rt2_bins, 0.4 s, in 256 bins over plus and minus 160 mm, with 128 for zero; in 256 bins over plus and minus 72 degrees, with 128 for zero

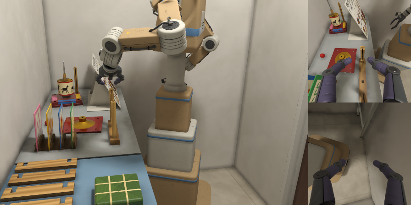R 113 -331 739, 40 -1 -92, 25 -96 12, 69, tips 0 -43 146, 0 42 147. L 243 348 1024, 34 -69 -64, -90 -43 0, 38, tips 0 28 146, 0 -27 147. Base. Camera -214 1461 1341, 21 -92 -32, -97 -23 2

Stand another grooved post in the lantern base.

0 128 128 128 128 128 128 115 128 128 128 128 128 128 120 131 117 129 128 127 177 128 128 128 128 128 128 128 128 128
